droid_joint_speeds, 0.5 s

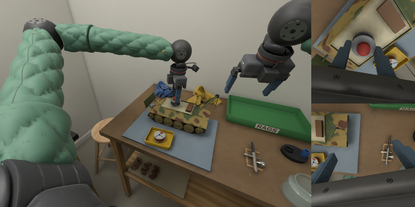R joints 99 27 -73 119 -92 95 63, 628 67 263, 30 17 -94, 48 -88 0, 110. L joints -50 118 56 123 -74 83 -170, 623 325 143, -1 0 -100, -70 -71 0, 45. Torso joints 477. Camera 131 58 476, 65 52 -56, 62 -79 0

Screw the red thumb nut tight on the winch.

[0.00, 0.00, 0.00, 0.00, 0.00, 0.00, 0.00, 0.00, 0.15, -0.05, 0.08, 0.06, -0.01, 0.09, 0.15, 0.03, 0.002]
